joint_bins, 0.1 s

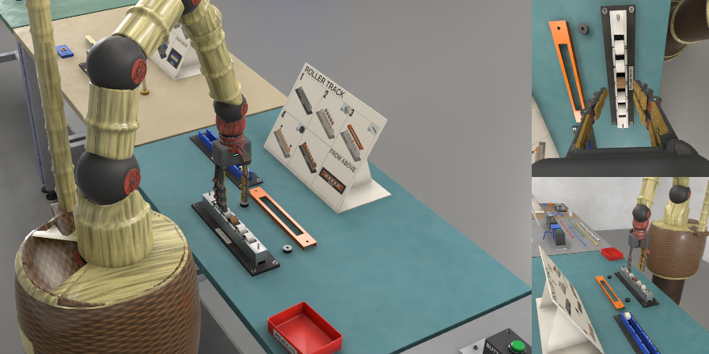R joints -37 15 42 100 -1 23 -59, 411 282 122, 0 -1 -100, -99 -10 0, 54. Torso joints 382. Camera -253 -1412 1372, 34 77 -55, 91 -41 0

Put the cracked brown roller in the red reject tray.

128 129 128 128 128 127 128 105 128
